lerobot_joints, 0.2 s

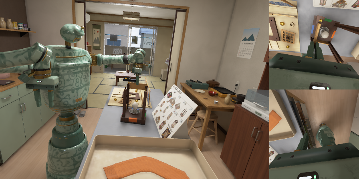R joints 119 75 -97 105 -127 129 43, 419 -418 1120, 0 0 -100, -86 -51 0, 40. L joints 100 41 -79 88 -136 131 22, 525 238 1104, 0 1 -100, 38 -93 -1, 5. Torso joints 344. Base. Camera 1032 -777 1405, -44 85 -30, 87 48 7
{"right_j1.pos": 118.6, "right_j2.pos": 75.1, "right_j3.pos": -96.6, "right_j4.pos": 104.8, "right_j5.pos": -126.8, "right_j6.pos": 128.8, "right_j7.pos": 43.4, "right_grip.pos": 37, "left_j1.pos": 100.1, "left_j2.pos": 40.7, "left_j3.pos": -78.8, "left_j4.pos": 87.9, "left_j5.pos": -135.5, "left_j6.pos": 131.0, "left_j7.pos": 22.3, "left_grip.pos": 5, "t1.pos": 343.5, "forward.pos": 0.0, "left.pos": 0.0, "turn_left.pos": 0.0}

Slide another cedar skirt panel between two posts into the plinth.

{"right_j1.pos": 118.6, "right_j2.pos": 75.1, "right_j3.pos": -96.6, "right_j4.pos": 104.8, "right_j5.pos": -126.8, "right_j6.pos": 128.8, "right_j7.pos": 43.4, "right_grip.pos": 37, "left_j1.pos": 94.7, "left_j2.pos": 41.5, "left_j3.pos": -77.9, "left_j4.pos": 89.5, "left_j5.pos": -136.3, "left_j6.pos": 126.4, "left_j7.pos": 25.3, "left_grip.pos": 5, "t1.pos": 343.5, "forward.pos": 0.0, "left.pos": -0.2, "turn_left.pos": 0.0}
